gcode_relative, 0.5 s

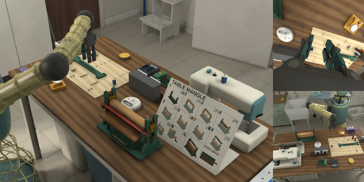R 673 -10 252, 0 0 -100, -37 93 0, 40. Base. Camera 371 -1718 1204, 26 78 -57, 94 -33 -1

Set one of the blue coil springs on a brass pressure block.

G91 G1 X-16.1 Y132.4 Z-23.0 A-0.4 B0.1 C-0.8 S39.7
